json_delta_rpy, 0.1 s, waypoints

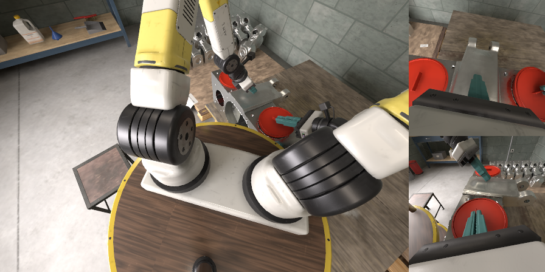R 425 -181 811, 45 68 -58, 87 -48 12, 3. L 576 -52 809, 38 -52 -76, -81 -59 0, 0. Camera -71 17 1386, 50 14 -86, 26 -96 0

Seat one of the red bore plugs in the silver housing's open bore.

{"right": {"position": {"x": -0.5, "y": 1.0, "z": -2.9}, "grip": 0.00}, "left": {"position": {"x": -0.2, "y": -0.9, "z": -5.6}, "rotation": {"roll": 0.2, "pitch": 0.2, "yaw": 0.0}}}
